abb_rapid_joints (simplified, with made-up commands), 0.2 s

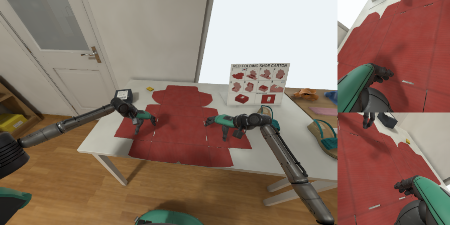R joints 20 30 -14 98 55 -68 -31, 520 -185 859, 7 8 -99, 69 71 11, 96, tips 15 -12 123, 21 106 124, 4 106 125, -13 107 122, -28 104 102. L joints 53 54 -64 96 69 -53 -6, 509 197 846, -8 7 -99, -73 68 11, 96, tips 15 12 123, 21 -106 124, 4 -106 125, -13 -107 122, -28 -104 102. Torso joints 297. Base. Head 7 39. Camera 117 11 1357, 72 10 -69, 12 -99 -1
T_ROB_R: MoveAbsJ [20.3,29.9,-13.8,97.5,55.1,-67.7,-30.8], v10, fine, tool0;
T_ROB_R: g_MoveTo 96.0;
T_ROB_R: Set_thumb [15.0,-12.1,123.1];
T_ROB_R: Set_index [21.1,105.7,124.2];
T_ROB_R: Set_middle [4.0,106.3,125.3];
T_ROB_R: Set_ring [-12.5,106.7,121.6];
T_ROB_R: Set_little [-28.1,104.4,102.2];
T_ROB_L: MoveAbsJ [52.9,54.0,-64.3,95.8,69.3,-52.6,-6.3], v10, fine, tool0;
T_ROB_L: g_MoveTo 96.0;
T_ROB_L: Set_thumb [15.1,12.0,123.1];
T_ROB_L: Set_index [21.1,-105.7,124.2];
T_ROB_L: Set_middle [4.0,-106.3,125.3];
T_ROB_L: Set_ring [-12.5,-106.8,121.6];
T_ROB_L: Set_little [-28.1,-104.4,102.2];
Set_torso [296.7];
Set_base [0.0,0.0,0.0];
Set_head [7.1,39.2];

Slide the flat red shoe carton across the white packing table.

T_ROB_R: MoveAbsJ [20.3,30.0,-13.8,97.5,55.2,-67.7,-30.9], v10, fine, tool0;
T_ROB_R: Set_thumb [14.9,-12.0,123.1];
T_ROB_L: MoveAbsJ [52.9,53.9,-64.2,95.1,69.9,-52.5,-8.0], v30, fine, tool0;
